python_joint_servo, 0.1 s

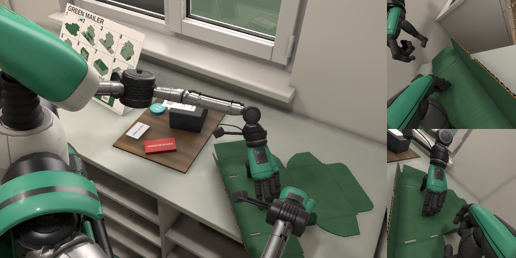R joints 87 70 -84 108 85 -39 -1, 554 -215 878, 12 10 -99, 77 62 15, 28, tips 16 17 107, 16 77 107, 6 43 74, -10 40 66, -21 39 60. L joints 82 8 -78 50 106 -66 -73, 582 -61 795, 7 -5 -100, 22 98 -3, 96, tips 15 13 122, 21 -106 124, 4 -106 125, -13 -107 122, -28 -104 102. Torso joints 198. Base. Camera 136 -596 1618, 31 68 -66, 91 -41 1
right.servo_j([1.513, 1.226, -1.461, 1.883, 1.478, -0.689, -0.025])
right.gripper.move(0.028)
right.move_thumb(0.016, 0.017, 0.107)
right.move_index(0.016, 0.077, 0.107)
right.move_middle(0.006, 0.043, 0.074)
right.move_ring(-0.010, 0.040, 0.066)
right.move_little(-0.021, 0.039, 0.060)
left.servo_j([1.431, 0.147, -1.367, 0.865, 1.847, -1.149, -1.279])
left.gripper.move(0.096)
left.move_thumb(0.015, 0.013, 0.122)
left.move_index(0.021, -0.106, 0.124)
left.move_middle(0.004, -0.106, 0.125)
left.move_ring(-0.013, -0.107, 0.122)
left.move_little(-0.028, -0.104, 0.102)
torso.move(0.198)
base.move(0.000, 0.000, 0.000)

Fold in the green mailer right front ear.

right.servo_j([1.515, 1.391, -1.451, 2.127, 1.352, -0.782, 0.198])
right.move_thumb(0.016, 0.017, 0.106)
right.move_index(0.016, 0.077, 0.108)
left.servo_j([1.422, 0.133, -1.378, 0.833, 1.840, -1.154, -1.293])
left.gripper.move(0.088)
left.move_thumb(0.016, 0.007, 0.124)
left.move_middle(0.006, -0.095, 0.127)
